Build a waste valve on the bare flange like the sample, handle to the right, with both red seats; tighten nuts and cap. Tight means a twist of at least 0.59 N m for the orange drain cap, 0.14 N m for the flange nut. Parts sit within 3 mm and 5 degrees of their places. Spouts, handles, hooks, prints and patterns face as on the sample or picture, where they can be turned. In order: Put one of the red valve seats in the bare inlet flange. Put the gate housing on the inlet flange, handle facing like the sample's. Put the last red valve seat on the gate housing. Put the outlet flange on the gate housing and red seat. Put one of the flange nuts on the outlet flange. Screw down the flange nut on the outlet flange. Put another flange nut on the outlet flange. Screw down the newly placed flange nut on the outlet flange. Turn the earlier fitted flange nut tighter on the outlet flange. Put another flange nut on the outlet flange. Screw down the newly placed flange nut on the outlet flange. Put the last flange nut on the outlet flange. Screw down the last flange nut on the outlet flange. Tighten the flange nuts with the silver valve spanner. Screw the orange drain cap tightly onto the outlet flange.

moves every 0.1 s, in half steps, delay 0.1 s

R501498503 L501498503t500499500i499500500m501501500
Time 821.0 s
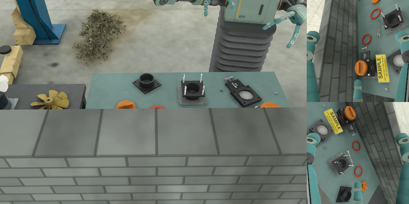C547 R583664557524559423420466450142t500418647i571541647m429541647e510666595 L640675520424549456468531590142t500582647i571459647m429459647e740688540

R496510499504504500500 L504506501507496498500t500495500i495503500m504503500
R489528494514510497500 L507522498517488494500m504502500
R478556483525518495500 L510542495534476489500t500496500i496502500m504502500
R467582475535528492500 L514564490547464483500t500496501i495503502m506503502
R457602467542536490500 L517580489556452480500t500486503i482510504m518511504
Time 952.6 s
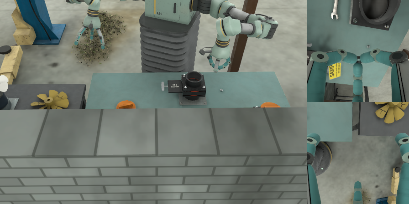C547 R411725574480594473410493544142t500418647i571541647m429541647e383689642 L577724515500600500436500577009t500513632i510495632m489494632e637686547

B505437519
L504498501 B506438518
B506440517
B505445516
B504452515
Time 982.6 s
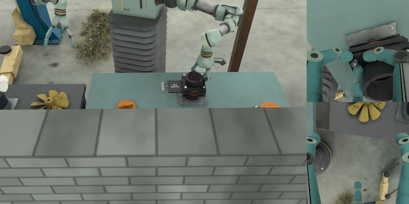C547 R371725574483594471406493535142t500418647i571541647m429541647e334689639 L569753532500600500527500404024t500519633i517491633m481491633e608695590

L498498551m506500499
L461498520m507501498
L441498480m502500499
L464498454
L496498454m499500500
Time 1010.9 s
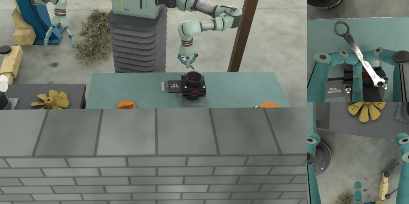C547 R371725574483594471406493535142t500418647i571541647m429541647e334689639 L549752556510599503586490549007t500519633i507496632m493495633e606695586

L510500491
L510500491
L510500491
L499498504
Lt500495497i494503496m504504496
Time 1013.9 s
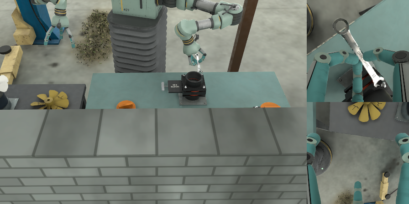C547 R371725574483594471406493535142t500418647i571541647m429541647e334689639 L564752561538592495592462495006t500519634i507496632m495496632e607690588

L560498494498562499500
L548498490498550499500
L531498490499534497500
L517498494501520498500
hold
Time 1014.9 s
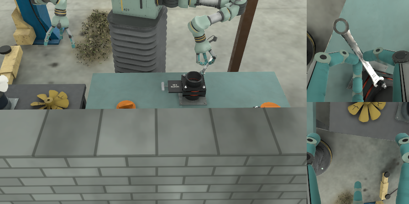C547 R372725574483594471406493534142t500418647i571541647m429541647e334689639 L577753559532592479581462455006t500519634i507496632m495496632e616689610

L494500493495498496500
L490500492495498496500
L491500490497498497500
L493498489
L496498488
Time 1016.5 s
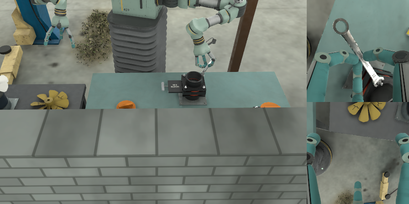C547 R371725574483594471406493535142t500418647i571541647m429541647e334689639 L575753554534591475579458454006t500519634i507496632m495496632e614690605

L512498496500520500500
L513498494498520499500i493504496
L515496493500520500500
L515496493500518500500
L514496492500518500500
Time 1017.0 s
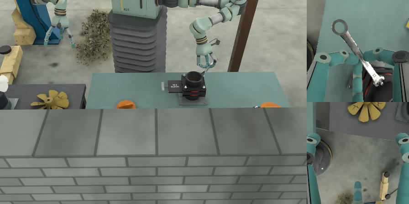C547 R371725574483594471406493535142t500418647i571541647m429541647e334689639 L578753552530591471571459443006t500518634i506496632m494496632e616689610

L514498492498518499500
L514498492498520499500
L514498492500520500500
L514496490500520500500
L512496490500518500500
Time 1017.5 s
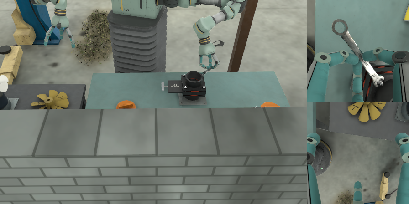C547 R371725574483594471406493535142t500418647i571541647m429541647e334689639 L580753550526591467563458434006t500518634i506496632m494496632e617689616

L512498490499518502500
L512498490499518502500
L512498490500520500500
L513496488498520499500
L511496487498520499500
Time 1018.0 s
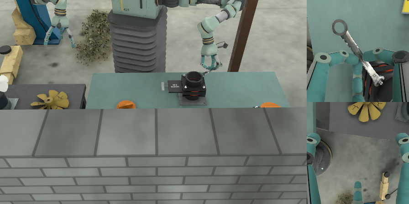C547 R371725574483594471406493535142t500418647i571541647m429541647e334689639 L583753548521591464553459426006t500518634i506496632m494496632e618689620

L511496487498518499500
L511498487500518500500
L512496485500520500500
L509498486500520500500
L509496486497520501500
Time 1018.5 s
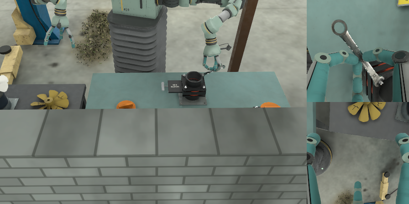C547 R371725574483594471406493535142t500418647i571541647m429541647e334689639 L585753546516591462542459419006t500518634i506496632m494495632e618688623

L509496486497518501500
L510496485498518499500
L508496484500520500500
L499498502500498500500
hold
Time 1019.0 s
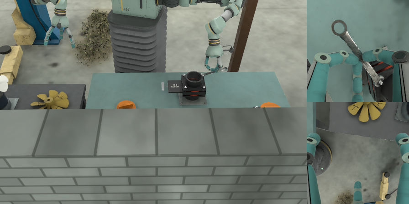C547 R371725574483594471406493535142t500418647i571541647m429541647e334689639 L586753543510591460531459414006t500518634i506496632m494495632e618688625

hold
hold
hold
hold
L502494501509504503500
L504494495522506508500
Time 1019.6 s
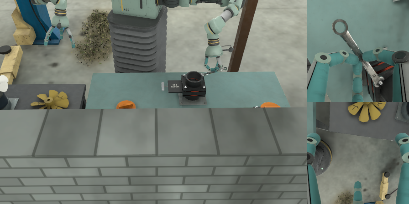C547 R372725574482594471406493535142t500418647i571541647m429541647e334689639 L586753544512591460535458416006t500518634i506496632m494496632e618688624

L505492491538506512500
L503492491549504516500
L504492489557502519500
L503492491556502521500
L501492492539502515500
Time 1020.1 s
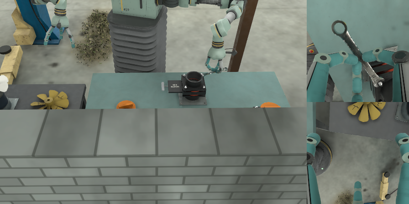C547 R371725574483594471406493535142t500418647i571541647m429541647e334689639 L586753544503599485535485408007t500518633i506494633m494494633e617688614

hold
hold
L500496500502500501500
hold
hold
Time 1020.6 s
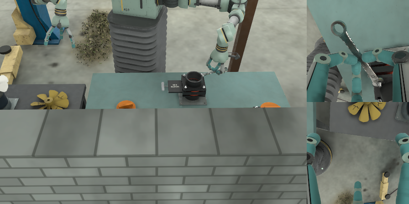C547 R372725574482594471406493534142t500418647i571541647m429541647e334689639 L586752543496600503535504406007t500517632i506493634m494493633e615688607

hold
L496496505500492500500
L494496511500484500500
L495496513500484500500
L500496513
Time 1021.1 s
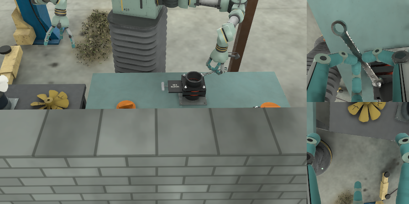C547 R372725574482594471406493535142t500418647i571541647m429541647e334689639 L586752544496600503539504408007t500517632i506493634m494493633e615688607

L508496514
L513496516
L519496518
L521494518
L516494514
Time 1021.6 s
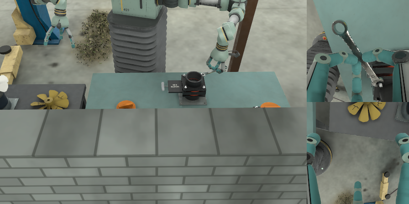C547 R371725574483594471406493535142t500418647i571541647m429541647e334689639 L587752546496600503543504410007t500517632i506494634m494494633e616688610

hold
hold
hold
hold
hold
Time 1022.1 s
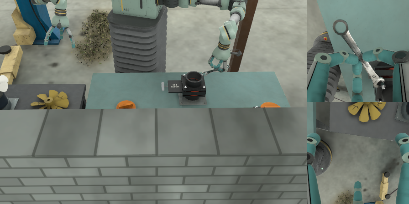C547 R372725574482594471406493535142t500418647i571541647m429541647e334689639 L589752548496600503543505410006t500518633i506495633m494495633e616687612

L499472502498500499500
L500452496496504499500
L506448462487516500500
L510464422477532498500
L514482388469546497500
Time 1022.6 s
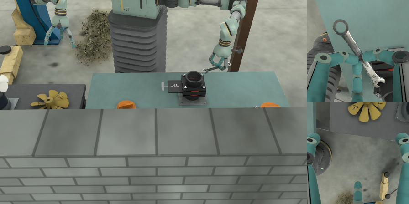C547 R372725574482594471406493535142t500418647i571541647m429541647e334689639 L590746544496600499538501408006t500518633i506495633m494495633e616687612

L515496373463552495500
L518504372462552492500m506505495
L517510380463548491500
L512522411471536491500
L508532445481524493500
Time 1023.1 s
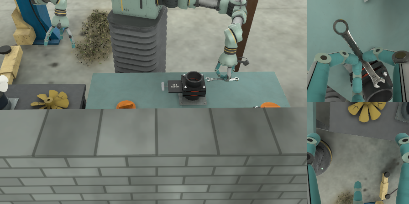C547 R372725574482594471406493534142t500418647i571541647m429541647e334689639 L594746518496597476503476403006t500518633i506495633m494495633e613688601

L505528476
hold
hold
hold
hold
L495498490501512498500
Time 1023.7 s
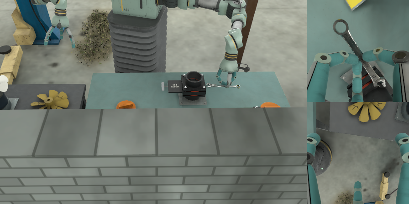C547 R372725574482594471406493535142t500418647i571541647m429541647e334689639 L595751512497596471495471404006t500518633i506495633m494495633e612689598

L494498476503526497500
L490500458506542496500
L490502447508552496500e464504429
L488502451505550498500e464502431
L491500460503542497500e468498443
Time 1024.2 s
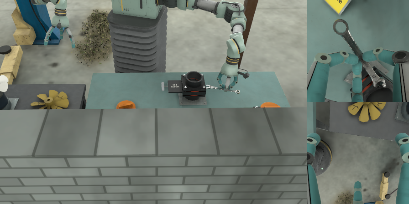C547 R372725574482594471406493535142t500418647i571541647m429541647e334689639 L593752505492597476472475407006t500518633i506495633m494495633e609691591

L495498479501526498500
hold
hold
hold
hold
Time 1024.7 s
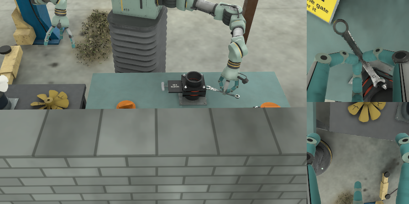C547 R372725574482594471406493535142t500418647i571541647m429541647e334689639 L593752501489597478458476412006t500518633i506495633m494495633e605690584

hold
L495496502
L492498505500498500500
L488498508
L488498510499496502500
L486498510499496502500
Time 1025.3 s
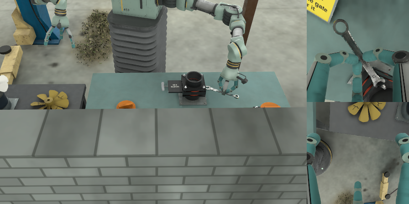C547 R372725574482594471406493535142t500418647i571541647m429541647e334689639 L592752501489597478459476412006t500518633i506495633m494495633e605690585

L486498510
L485498507
L483498506
L499496504
hold
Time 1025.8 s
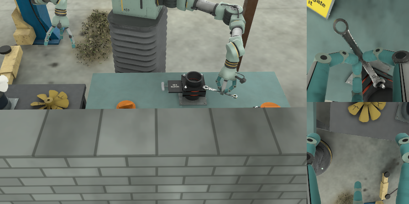C547 R372725574482594471406493534142t500418647i571541647m429541647e334689639 L590753502489597478461475411006t500518634i506496633m495495632e606691586

L501492503
hold
hold
hold
hold
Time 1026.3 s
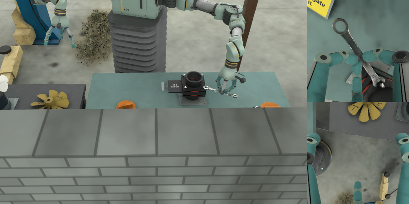C547 R371725574483594471406493535142t500418647i571541647m429541647e334689639 L590753502489597478460475412006t500518634i506496633m495495633e605691585

L496498499500506506500
L493498495500512511500
L491498495500512511500
L489496500500506506500
L491496507499494502500
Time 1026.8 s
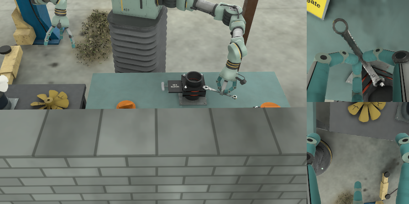C547 R372725574482594471406493535142t500418647i571541647m429541647e334689639 L589753501484596479457474413006t500518634i506496633m495495633e605691584

L494496515500486500500
L496496522500480500500
L500496523500478500500
L499496519500484500500
L496496511
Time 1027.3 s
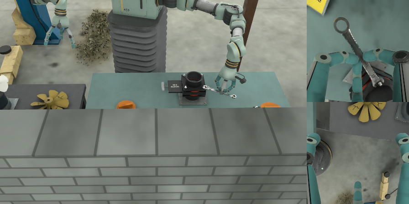C547 R372725574482594471406493535142t500418647i571541647m429541647e334689639 L589753503485596477465473410006t500519634i507496633m495495632e606691587

L493496502500504500500
L491496495500512500500
L491496495500514500500
L496496499500508500500
L499496502
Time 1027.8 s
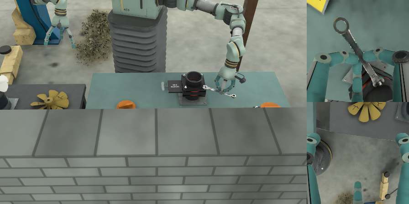C547 R372725574482594471406493535142t500418647i571541647m429541647e334689639 L588753503484596477464473411006t500519634i506496633m495495632e606691586

hold
hold
L498496499500502500500
L495496496500508500500
L495496492500514500500
L493496489500518500500
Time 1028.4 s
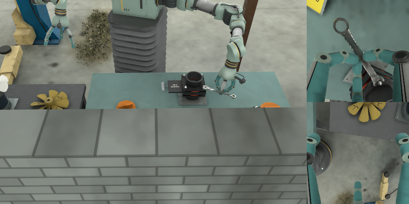C547 R372725574482594471406493535142t500418647i571541647m429541647e334689639 L588753502484596478461473412006t500519634i506496633m495495632e606691586

L493496489500518500500
L493496489498518499500
L492496488498518499500
L492496486500520500500
L490496486500520500500
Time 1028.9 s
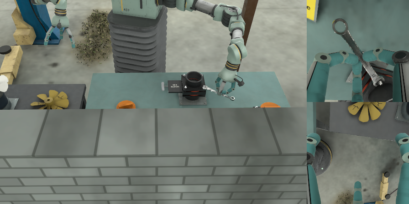C547 R372725574482594471406493534142t500418647i571541647m429541647e334689639 L587753500481596480450473418006t500518634i506496633m494495633e603691582

L490496488500520500500
L490496488500518500500
L490496488500518500500
L490496488498518499500
L489496490498518499500
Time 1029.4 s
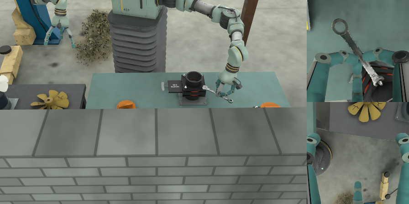C547 R372725574482594471406493535142t500418647i571541647m429541647e334689639 L585753497478596483439473425006t500518634i506496633m494495633e600692578

L487494489500518500500
L488494487500520500500
L485496488500520500500
L485496488498520499500
L487496489500518500500
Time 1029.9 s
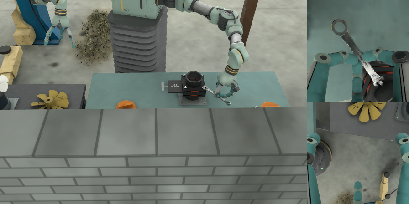C547 R372725574482594471406493535142t500418647i571541647m429541647e334689639 L584753495476596486430473434006t500518633i506495633m494495633e597692573

L486494491500518500500
L485496490500518500500
L485496490499518502500
L483496489499520502500
L499496504500498500500
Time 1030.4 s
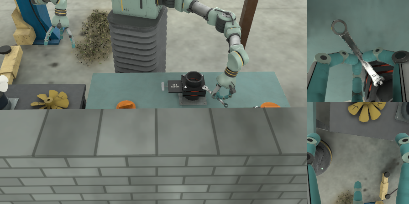C547 R372725574482594471406493535142t500418647i571541647m429541647e334689639 L581753493475596490422473444006t500518633i506495633m494495633e593692569

hold
hold
hold
hold
hold
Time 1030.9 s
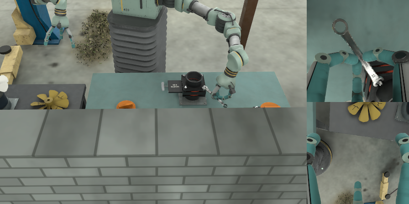C547 R372725574482594471406493535142t500418647i571541647m429541647e334689639 L581753493475596489422473443006t500518634i506495633m494495633e593692570

L496496500505504493500
L492494499507506486500
L491492497513506477500
L490492498517506470500
L488492498521504465500
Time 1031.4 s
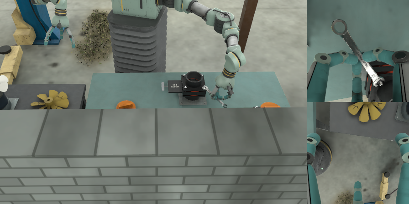C547 R372725574482594471406493535142t500418647i571541647m429541647e334689639 L581753492483598495419483444007t500518633i506495633m494494633e591691567

L488492498522504463500
L490490498516502474500
L494492500508502484500
hold
hold
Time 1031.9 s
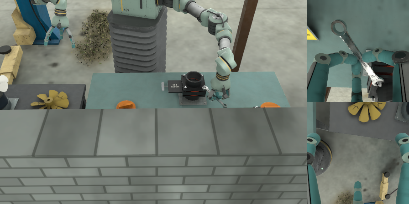C547 R372725574483594471406493534142t500418647i571541647m429541647e334689639 L581752492501600507417505445007t500517632i506494634m494493634e581687559

hold
hold
L500496506500492500500
L505496508500486500500
L508496507
L509496503
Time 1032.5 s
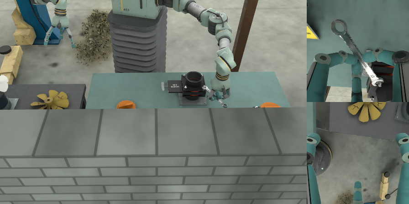C547 R372725574482594471406493535142t500418647i571541647m429541647e334689639 L581752492502600507419506442007t500517632i506494634m494493634e581687559

L511496498
L514496492500498500500
L518496487
L520494486
hold
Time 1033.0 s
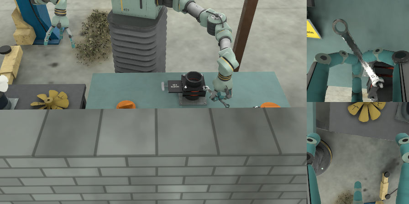C547 R371725574483594471406493535142t500418647i571541647m429541647e334689639 L584752491501600507420505440007t500518633i506495633m494494633e579687557

L507494498
hold
hold
hold
hold
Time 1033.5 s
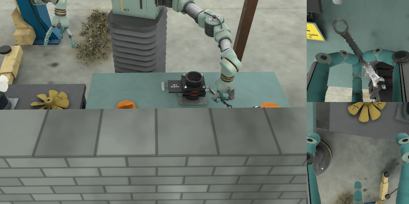C547 R372725574482594471406493535142t500418647i571541647m429541647e334689639 L586752490501600507421506440006t500518634i506496633m494495633e577688556

hold
hold
L498496506
hold
L498494506
